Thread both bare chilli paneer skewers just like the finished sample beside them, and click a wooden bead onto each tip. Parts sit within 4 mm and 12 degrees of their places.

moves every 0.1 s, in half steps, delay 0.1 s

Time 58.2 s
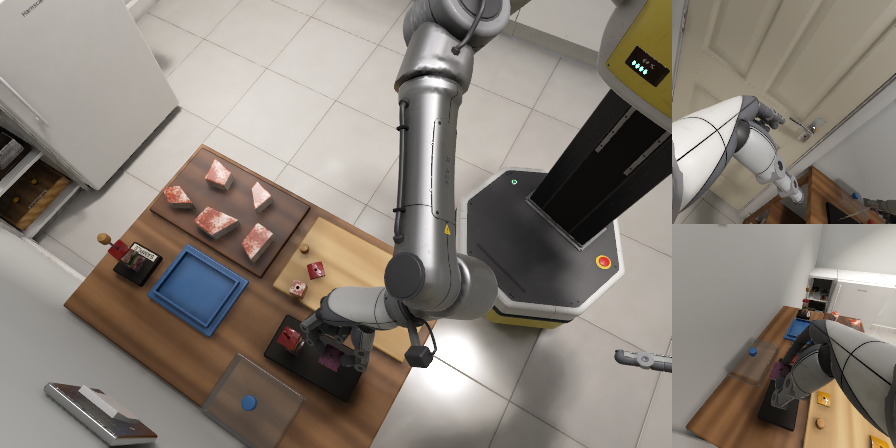C566 R492674274475585453412500547013t516530622i518572624m507547574r489545565e534606368 L586651255407537493491498600104t509510633i525388635m507387635r489387631e666712299

R501508504
R501508504
R501506504
R501502504
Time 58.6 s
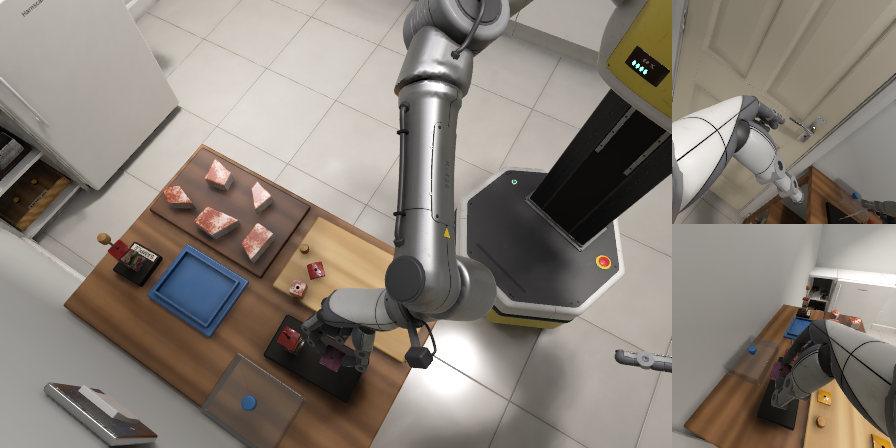C566 R492676274475585453412500547013t516530622i518572624m507547574r489545565e534607367 L586651255407537493491498600104t509510633i525388635m507387635r489387631e666712299

hold
hold
R501512502
R501528502
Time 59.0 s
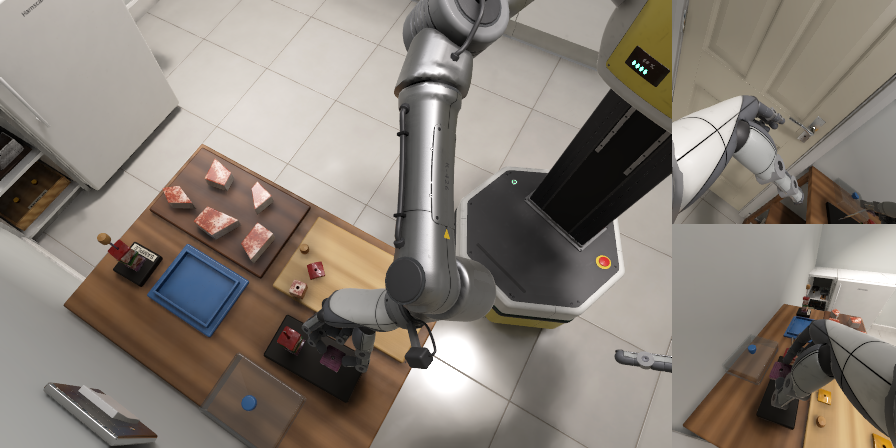C566 R492677274475585453412500547013t516530622i518572624m507547574r489545565e534607367 L586651255407537493491498600104t509510633i525388635m507387635r489387631e666712299

R501542504
R500550504
R500552504
R501550504
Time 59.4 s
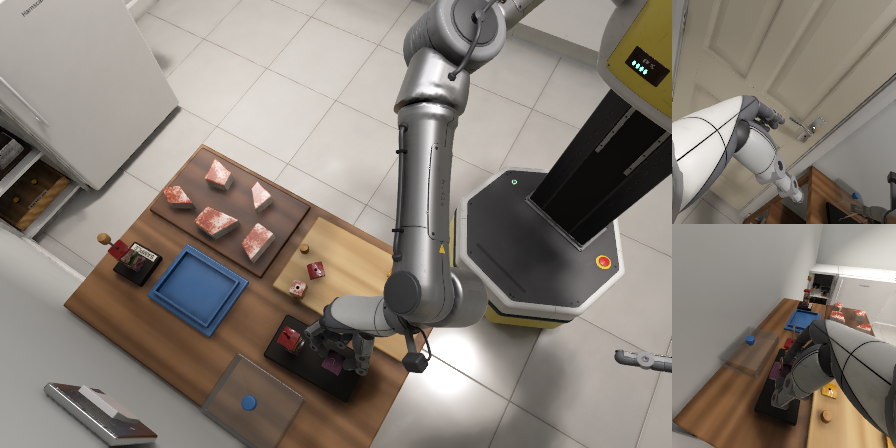C566 R492687274475585453412500547013t516530622i518572624m507547574r489545565e534613366 L586651255407537493491498600104t509510633i525388635m507387635r489387631e666712299

R501548504
R501544504
R501540504
R500534504
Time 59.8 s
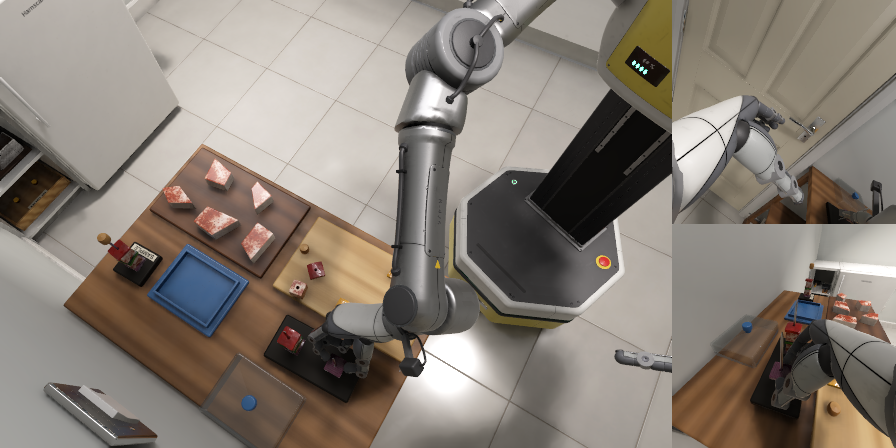C566 R493699273475585453412500547013t516530622i518572624m507547574r489545565e536621364 L586651255407537493491498600104t509510633i525388635m507387635r489387631e666712299

R500530504
R501526504
R501520504
R501516504t500502500
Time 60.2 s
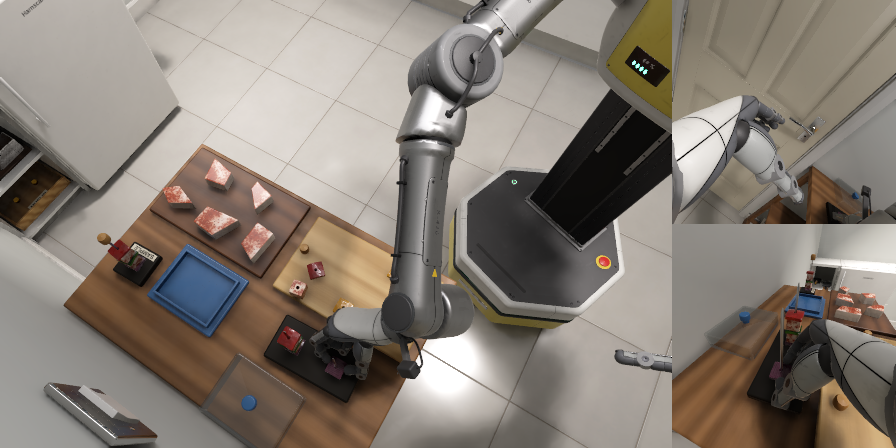C566 R492705274475585453412500547013t516530622i518572624m507547574r489545565e536625363 L586651255407537493491498600104t509510633i525388635m507387635r489387631e666712299

Rt500501500i500499500
R501500502t500499500i500501500
hold
Rt500499500i500501500
